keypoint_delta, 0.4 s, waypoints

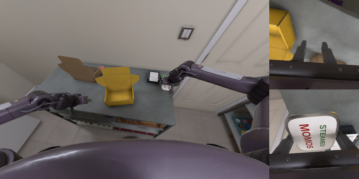R 269 590 460, 6 91 40, -99 0 15, 95. L -345 579 303, 7 87 48, -99 13 -10, 36. Base. Head -1 55. Camera 708, 0 82 57, 100 0 0

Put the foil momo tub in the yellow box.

R500500501496500499505499500 L500500501 B500500500 E500500
